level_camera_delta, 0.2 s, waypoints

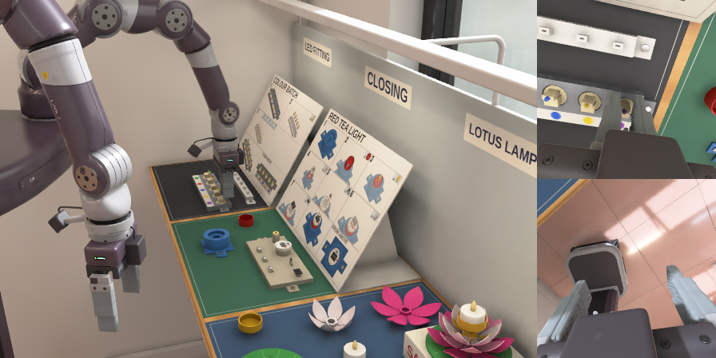R -238 540 799, 1 100 -1, -12 0 -99, 94. L -122 661 1498, -1 100 0, 30 0 -96, 16. Base. Camera 700, -1 39 92, 100 2 0

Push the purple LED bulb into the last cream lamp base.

R500500500 L500493500500500500500 B500500500
